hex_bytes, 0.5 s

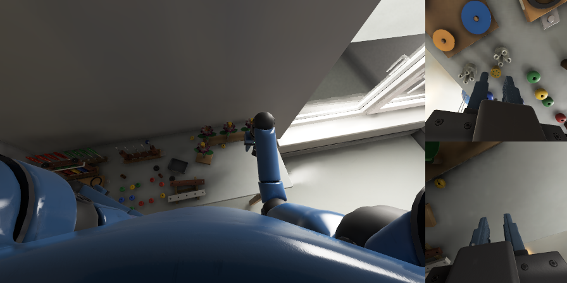R 187 740 359, -1 100 0, 100 1 -4, 26. L -487 820 123, 0 100 0, 49 0 87, 27. Base. Head 3 62. Camera 869, 0 88 47, 100 0 0

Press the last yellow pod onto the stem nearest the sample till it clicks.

789869858800800800B8A800800800800800800B67800800800800800
